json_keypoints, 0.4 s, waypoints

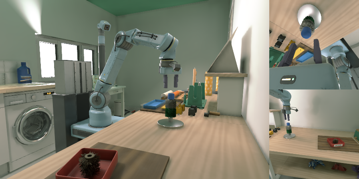R 534 -92 1017, 0 0 -100, -57 -82 0, 52. Camera 748 -856 1091, -45 89 -12, 89 45 0
{"arm": {"points": [533.9, -92.0, 1136.5, 554.9, -62.6, 1016.6, 513.9, -121.6, 1016.5]}}

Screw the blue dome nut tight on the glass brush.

{"arm": {"points": [483.9, -85.9, 1177.9, 504.0, -56.9, 1057.7, 463.1, -116.1, 1058.1]}}
